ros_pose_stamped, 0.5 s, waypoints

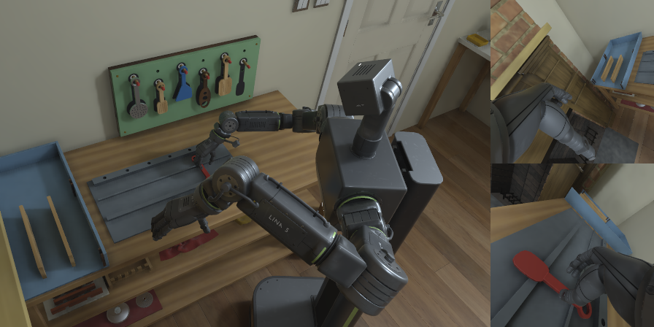R 471 -359 65, 0 0 -100, 86 51 0, 29, tips 12 18 104, 20 60 106, 5 60 105, -9 34 55, -18 33 50. L 505 291 547, 0 0 -100, -100 0 0, 81, tips 13 10 103, 18 -89 104, 3 -90 105, -11 -90 102, -24 -88 86. Base. Camera 458 805 1276, -9 -70 -71, -99 2 10
right_pose: {position: {x: 0.4712, y: -0.3589, z: 0.0652}, orientation: {x: 0.496, y: 0.868, z: -0.001, w: 0.003}}
right_gripper: {position: 0.0293}
right_thumb: {thumb_x: 0.0122, thumb_y: 0.0182, thumb_z: 0.1044}
right_index: {index_x: 0.0196, index_y: 0.0599, index_z: 0.1056}
right_middle: {middle_x: 0.0053, middle_y: 0.0604, middle_z: 0.1053}
right_ring: {ring_x: -0.0086, ring_y: 0.0340, ring_z: 0.0552}
right_little: {little_x: -0.0183, little_y: 0.0326, little_z: 0.0501}
left_pose: {position: {x: 0.5051, y: 0.2906, z: 0.5467}, orientation: {x: 0.708, y: -0.706, z: 0.000, w: 0.002}}
left_gripper: {position: 0.0806}
left_thumb: {thumb_x: 0.0126, thumb_y: 0.0103, thumb_z: 0.1033}
left_index: {index_x: 0.0177, index_y: -0.0890, index_z: 0.1043}
left_middle: {middle_x: 0.0034, middle_y: -0.0895, middle_z: 0.1053}
left_ring: {ring_x: -0.0105, ring_y: -0.0901, ring_z: 0.1021}
left_little: {little_x: -0.0237, little_y: -0.0879, little_z: 0.0857}
base: {forward: 0.0000, left: 0.0000, turn_left: 0.000}

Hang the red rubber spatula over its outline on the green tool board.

right_pose: {position: {x: 0.4722, y: -0.3586, z: 0.0263}, orientation: {x: 0.497, y: 0.868, z: -0.001, w: -0.002}}
right_gripper: {position: 0.0206}
right_thumb: {thumb_x: 0.0122, thumb_y: 0.0232, thumb_z: 0.1044}
right_index: {index_x: 0.0196, index_y: 0.0539, index_z: 0.1056}
right_middle: {middle_x: 0.0054, middle_y: 0.0554, middle_z: 0.1053}
right_ring: {ring_x: -0.0087, ring_y: 0.0343, ring_z: 0.0545}
right_little: {little_x: -0.0179, little_y: 0.0331, little_z: 0.0497}
left_pose: {position: {x: 0.5052, y: 0.2906, z: 0.5468}, orientation: {x: 0.708, y: -0.706, z: -0.001, w: 0.002}}
base: {forward: -0.0001, left: 0.0000, turn_left: 0.000}
